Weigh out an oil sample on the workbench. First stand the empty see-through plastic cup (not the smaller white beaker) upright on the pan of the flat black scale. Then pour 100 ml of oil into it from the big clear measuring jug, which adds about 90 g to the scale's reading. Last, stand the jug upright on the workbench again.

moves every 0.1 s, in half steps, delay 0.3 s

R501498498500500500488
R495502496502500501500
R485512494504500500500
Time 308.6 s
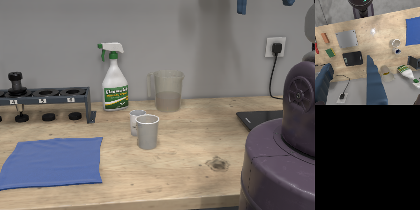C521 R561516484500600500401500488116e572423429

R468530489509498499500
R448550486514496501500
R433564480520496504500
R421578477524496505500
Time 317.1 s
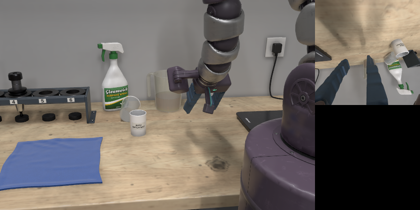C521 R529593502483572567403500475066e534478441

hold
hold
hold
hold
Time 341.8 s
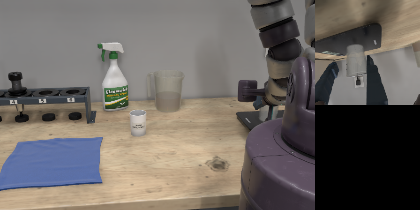C521 R594599530505549587400499506102e569505461

R477422461482498502500
R465422464478496500500e486374449
R436442488481494499500e472404463
R405466518489492500460e447446481
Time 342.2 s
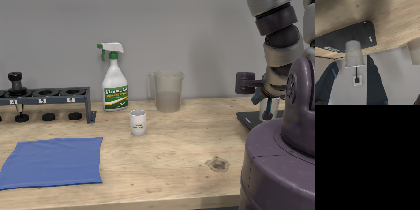C521 R590589524505556583400499506102e564488454

R386480537494490500460e438472495
R384484538494488498460
R387484535496488500460
R386484537496488500477
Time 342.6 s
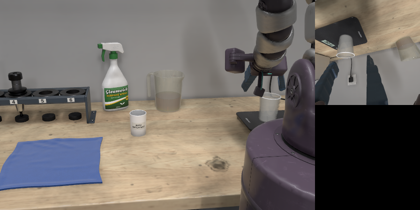C521 R573579524501564577400500501096e554475448

R386484539496486500500
R386482537496486500500
R388482538497488501500
R385480541499488502500
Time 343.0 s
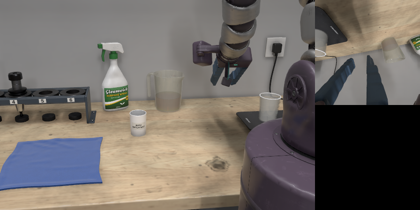C521 R548577533495567574400500493046e540473448

R390484538497488501500
R393484537496486500500
R405484533497488501500
R422484529499490502500
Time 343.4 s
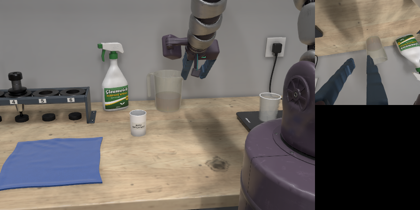C521 R522574542489569572401500485046e529473450

R443488520499492502500
R468492511501494503500
R485492505
R497492503502498501500
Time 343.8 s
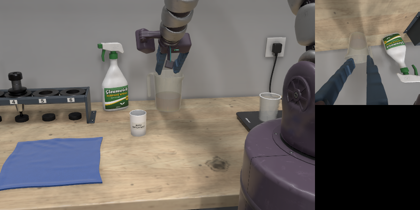C521 R501572549484571568403500477046e524475454

R502494501
hold
hold
hold
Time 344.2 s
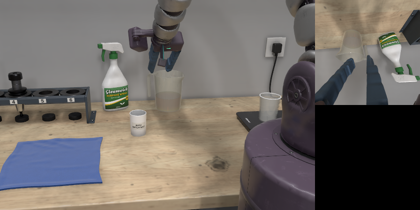C521 R498571550483571568403500476046e524475455

hold
R504494500
hold
hold
hold
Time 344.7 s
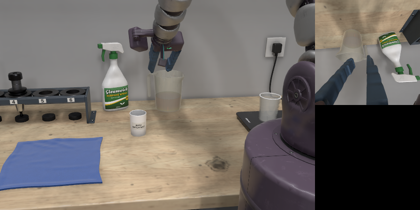C521 R498572550483571568403500475046e524475455

R500504506
R498514521
R496530542
R498544553
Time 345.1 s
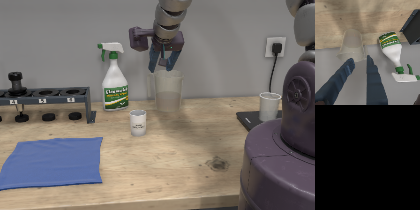C521 R498572551483571568403500475046e524476456

R497544546
R500540532503498503500
R503532520
R509530510501498503484
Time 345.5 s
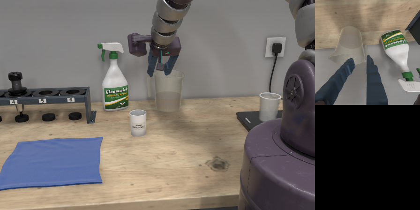C521 R497581561484572568403501476046e527489464

R509522506
R507516503501500503500
R506510500
hold
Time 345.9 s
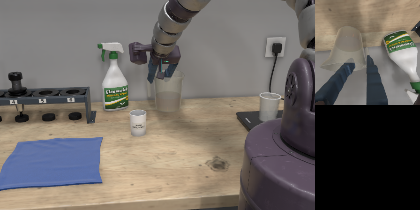C521 R497587565483571568403500475033e531497468

hold
R503498497500500500469
hold
hold
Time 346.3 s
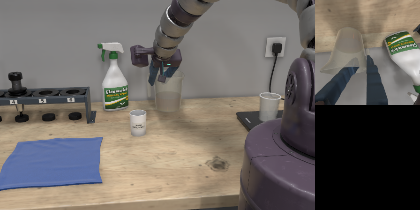C521 R498589565483571569403500475030e532498468

hold
hold
hold
hold
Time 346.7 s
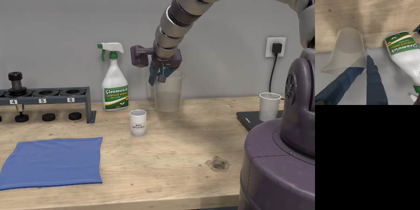C521 R498589565483571569403500475006e532498468

hold
R497492497
R497484497
R497472497
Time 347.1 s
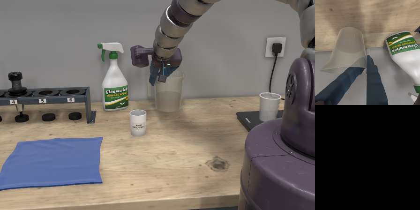C521 R499589566484570569403502476005e532498468

R500462500
R500458500
R503470497e500488496
R501480498e506502496
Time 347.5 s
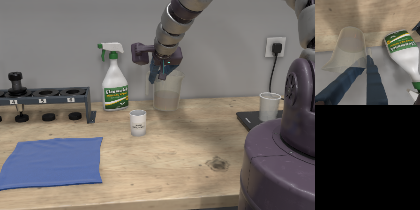C521 R498585565481571568403498475004e531494468

Re504502500
R503494499
R503492497
hold
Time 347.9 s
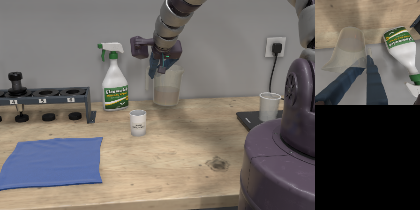C521 R498581565482571568403499475004e531492467

R501490496
hold
hold
R510492496503500499500
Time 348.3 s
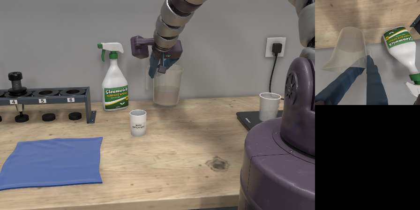C521 R498581565482571568403499475004e531492467

R521490495504502500500
R537488493504508501500
R553486491503512503500
R571480489508514507500
R587480487508518507500
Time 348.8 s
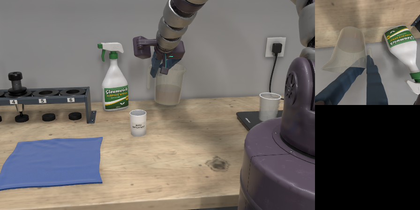C521 R502581565482568571403498478004e532491465

R593480487509518510500e517502474
R597478489511520511500e511498478
R601478489512522507500
R602474491513522505500
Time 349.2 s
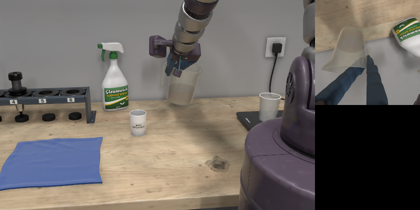C521 R517578563484562577401491486004e535489460

R603474489512522507500
R602476487514522508500
R602478487515522506500
R603480485514522508500
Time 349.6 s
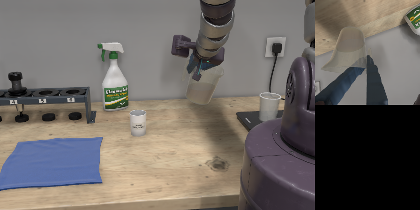C521 R541573561490551585402482499004e538490454

R598478481518520509500
R596482474520520510500
R577480468523516513500
R565482461525514514500
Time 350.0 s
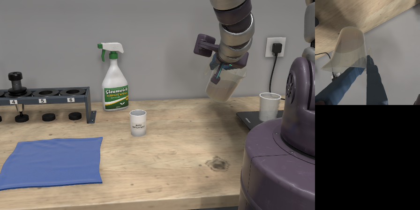C521 R563569557498539592404473509004e543494453

R548486465521510513500
R528488472518506509500
R517494479513504505500
R507494488507502503500
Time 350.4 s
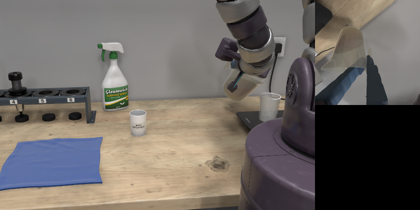C521 R577566549502522598409461511004e547502454

R501492496e517498511
R501494498502500501500
hold
hold
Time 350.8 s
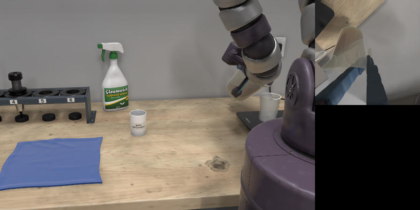C521 R580566546503516599410457510004e548505454

hold
hold
hold
hold
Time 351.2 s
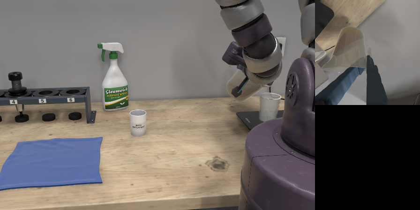C521 R580566546503516599410457510004e549505455

hold
hold
hold
hold
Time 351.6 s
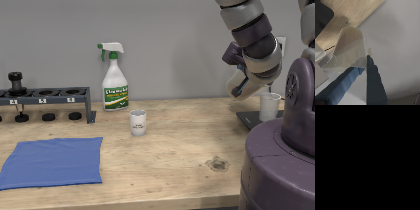C521 R580566546503516599410457510004e549505455

hold
hold
hold
R501492498506500500500
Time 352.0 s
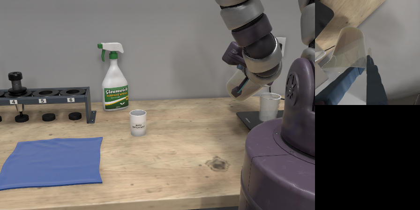C521 R580566546503516599410457510004e549505455

R503490497510502502500
R509488495515502506500
R509486493520502510500
R510492491518500509500
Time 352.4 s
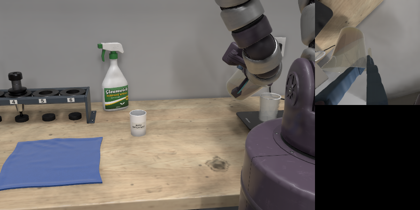C521 R580566546503514599411456509004e549505455

R509494493515502506500
R507488492515502506500
R504488491512500507500
R506488491509500506500
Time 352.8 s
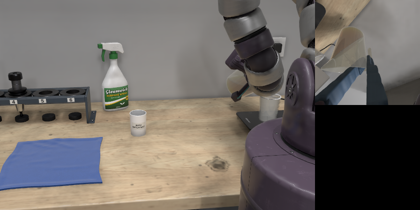C521 R582564545503500600414449503004e554514459

R505488493507500503500e491520494
R500488494508500501500
R500490494e488516497
R500492496506502502500e486514497
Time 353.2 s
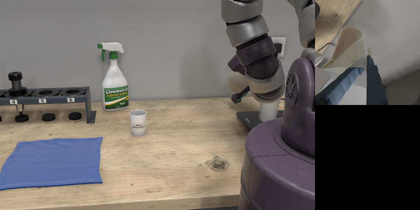C521 R583563544503494600417445499004e554518459

R501494496e493514497
R500494496504500501500e493516495
R500488496506500500500e491516494
R501492496e493514495
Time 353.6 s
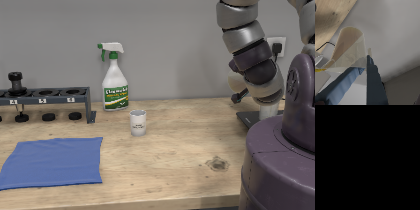C521 R583563543504492600417444499004e552520458

R501494496504500501500e497512497
R500494496e494514493
Re492512493
hold
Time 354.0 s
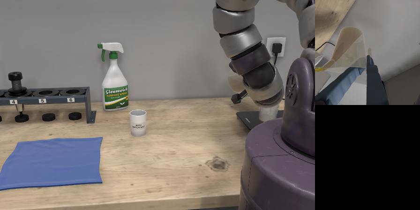C521 R584561543504489599418443497004e550523457

hold
hold
hold
hold
